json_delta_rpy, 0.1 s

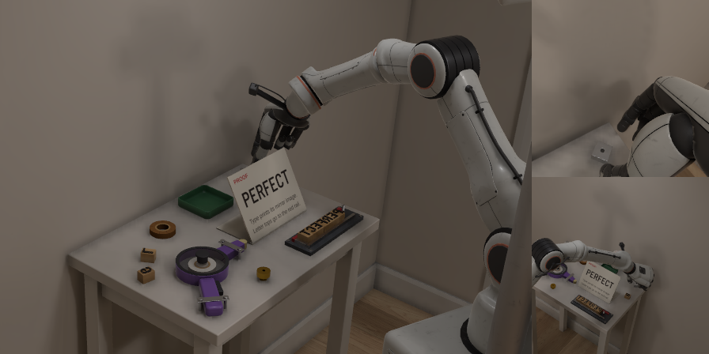R 860 63 54, 18 30 -94, 85 -52 0, 36, tips 21 27 177, 22 106 178, 9 62 105, -14 57 93, -31 56 85. Camera -776 1040 993, 76 -47 -46, -50 -87 6

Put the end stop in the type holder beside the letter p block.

{"arm": {"position": {"x": 1.7, "y": 3.5, "z": -5.9}, "grip": 0.23, "thumb": {"thumb_x": 0.0, "thumb_y": 6.0, "thumb_z": 0.0}, "index": {"index_x": 0.1, "index_y": -4.6, "index_z": 0.0}}}
